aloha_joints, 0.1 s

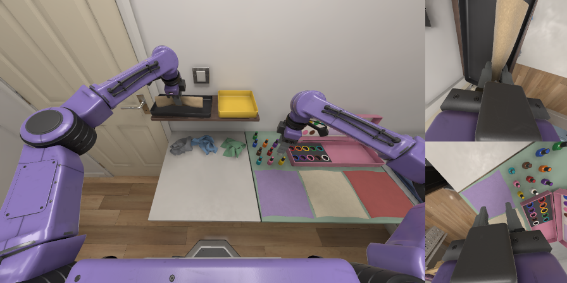R joints 98 63 86 105 -49 -113 9, 496 -290 292, 0 0 -100, 94 -34 0, 41. L joints 105 22 83 58 -60 -96 -27, 698 155 381, 34 0 -94, -94 5 -34, 22. Torso joints 828. Base. Head 0 50. Camera 128 0 759, 64 0 -77, 0 -100 0
[1.838, 0.379, 1.445, 1.009, -1.045, -1.678, -0.478, 0.23, 1.718, 1.100, 1.501, 1.830, -0.849, -1.968, 0.149, 0.44, 0.828, 0.000, 0.000, 0.000, -0.001, 0.872]

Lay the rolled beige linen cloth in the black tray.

[1.833, 0.380, 1.441, 1.013, -1.051, -1.668, -0.479, 0.20, 1.718, 1.100, 1.501, 1.831, -0.848, -1.968, 0.149, 0.44, 0.828, 0.000, 0.000, 0.000, -0.002, 0.871]
